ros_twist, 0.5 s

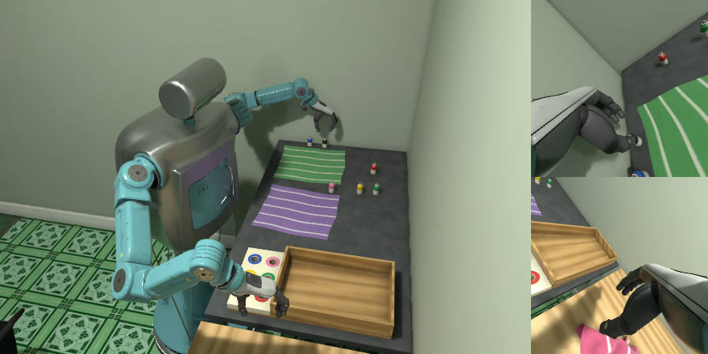R 576 -323 211, 0 0 -100, 79 61 0, 65, tips 15 7 125, 21 87 125, 4 87 125. L 212 685 112, 1 0 -100, -76 -65 0, 38, tips 15 -20 125, 21 -73 125, 4 -74 125. Base. Camera 982 -846 1072, -48 66 -58, 83 56 -4

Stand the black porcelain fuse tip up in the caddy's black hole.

right_twist: {linear: {x: 0.000, y: 0.000, z: 0.000}, angular: {x: 0.00, y: 0.00, z: 0.00}}
right_gripper: {position: 0.065}
right_thumb: {thumb_x: 0.000, thumb_y: 0.000, thumb_z: 0.000}
right_index: {index_x: 0.000, index_y: 0.000, index_z: 0.000}
right_middle: {middle_x: 0.000, middle_y: 0.000, middle_z: 0.000}
left_twist: {linear: {x: -0.013, y: 0.034, z: -0.054}, angular: {x: 0.00, y: 0.00, z: 0.00}}
left_gripper: {position: 0.038}
left_thumb: {thumb_x: 0.000, thumb_y: 0.000, thumb_z: 0.000}
left_index: {index_x: 0.000, index_y: 0.000, index_z: 0.000}
left_middle: {middle_x: 0.000, middle_y: 0.000, middle_z: 0.000}
cmd_vel: {linear: {x: 0.000, y: 0.000}, angular: {z: 0.000}}
